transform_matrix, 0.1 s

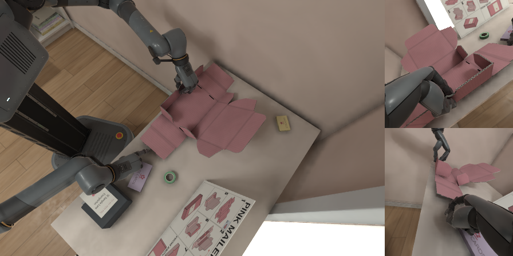R 452 -104 10, -13 24 -96, 78 62 5, 0, tips 35 77 94, 29 110 121, 6 40 65, -13 37 60. L 567 221 71, -20 -7 -98, -86 49 14, 0, tips 17 -30 123, 23 -44 122, 6 -43 122, -13 -48 121. Base. Camera 724 -257 878, -8 37 -92, 97 25 1
right matrix: -0.607 0.784 -0.129 0.452 0.749 0.619 0.238 -0.104 0.266 0.048 -0.963 0.010; gripper: 0.000; thumb: 0.035 0.077 0.094; index: 0.029 0.110 0.121; middle: 0.006 0.040 0.065; ring: -0.013 0.037 0.060
left matrix: -0.464 -0.862 -0.202 0.567 -0.871 0.486 -0.069 0.221 0.158 0.144 -0.977 0.071; gripper: 0.000; thumb: 0.017 -0.030 0.123; index: 0.023 -0.044 0.122; middle: 0.006 -0.043 0.122; ring: -0.013 -0.048 0.121
base: 0.000 0.000 0.000

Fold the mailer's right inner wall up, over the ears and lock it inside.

right matrix: -0.609 0.783 -0.129 0.457 0.747 0.620 0.237 -0.090 0.266 0.048 -0.963 0.008; thumb: 0.035 0.078 0.095; index: 0.030 0.110 0.121; ring: -0.013 0.038 0.060
left matrix: -0.463 -0.861 -0.213 0.567 -0.870 0.487 -0.075 0.221 0.168 0.150 -0.974 0.074; gripper: 0.001; thumb: 0.021 -0.057 0.113; index: 0.022 -0.028 0.114; middle: 0.006 -0.037 0.118
